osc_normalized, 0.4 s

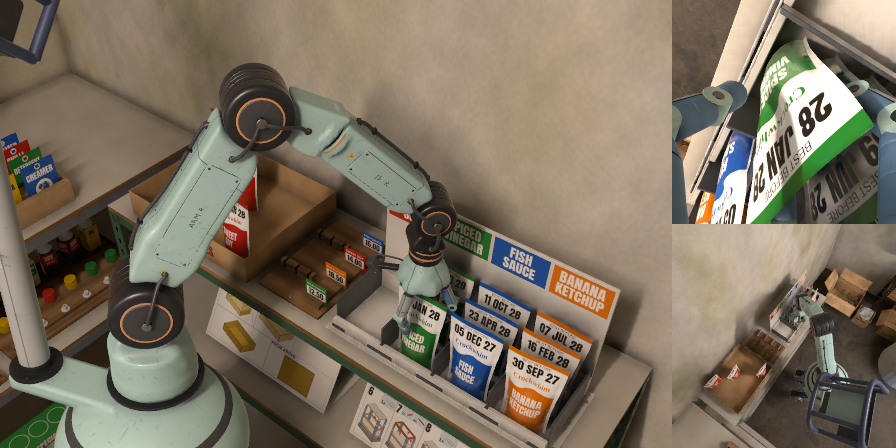R 228 -398 123, -3 2 -100, 93 -37 -3, 55, tips 0 -37 147, 30 17 147, -30 17 147. Base. Camera -719 -572 1146, 72 26 -64, 33 -94 -1

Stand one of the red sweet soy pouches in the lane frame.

[0.000, 0.000, 0.019, 0.000, 0.000, 0.000, 0.10, 0.000, 0.007, -0.004, -0.007, -0.002, 0.001, 0.000, -0.008, -0.003, 0.000, 0.000, 0.000]
